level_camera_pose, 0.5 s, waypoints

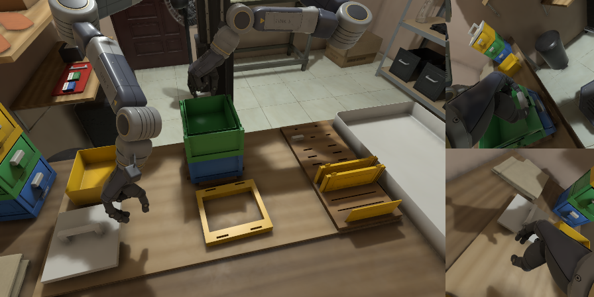R -226 523 313, 24 97 -10, -94 20 -27, 34, tips 15 22 124, 24 71 126, 6 71 126, -10 40 66, -21 39 59. L -70 418 669, 2 99 -10, 98 0 19, 24, tips 15 -19 124, 15 -72 125, 7 -45 63, -10 -43 56, -22 -42 51. Base. Camera 627, -2 70 71, 100 2 0
R443631328524597490406520473034t500500500i500500500m500500500r500500500l500500500 L483604417502599490598500519024t500500500i500500500m500500500r500500500l500500500 B500500500

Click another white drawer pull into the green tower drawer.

L483604414502599490598500519009t502477494i503521494
